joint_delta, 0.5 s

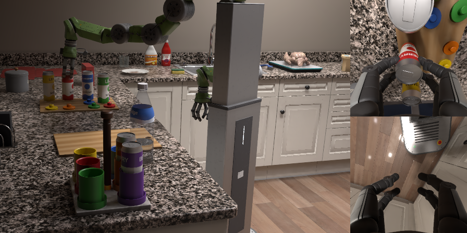R joints 1 -28 -4 120 146 106 63, 246 -200 809, 0 0 -100, 12 99 0, 40, tips 18 -28 147, 18 28 146, -18 28 146, -18 -28 146. L joints 17 46 30 25 35 -116 -14, 670 399 1058, 6 10 -99, -82 57 1, 35, tips 19 25 146, 18 -26 146, -18 -28 146, -18 30 146. Torso joints 832. Base. Camera -1291 1695 1471, 65 -71 -26, -73 -68 3

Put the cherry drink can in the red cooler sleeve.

R500499500501500499501501t500500500i500500500m500500500r500500500 L537452634480551396641485t499484495i500525491m500528490r500469489 B500500500
